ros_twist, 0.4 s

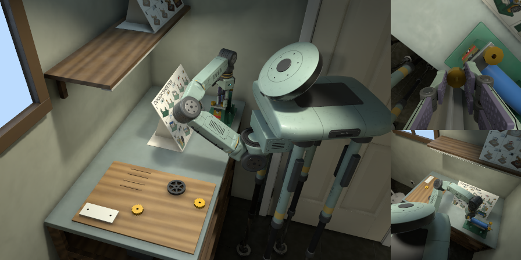R 293 -342 188, 0 2 -100, 29 -96 -2, 24. Base. Camera 653 1026 1082, -13 -78 -61, -99 14 3

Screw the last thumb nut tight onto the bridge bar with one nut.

twist: {linear: {x: -0.049, y: -0.057, z: -0.011}, angular: {x: 0.00, y: -0.01, z: 0.10}}
gripper: {position: 0.015}
cmd_vel: {linear: {x: 0.000, y: 0.000}, angular: {z: 0.000}}
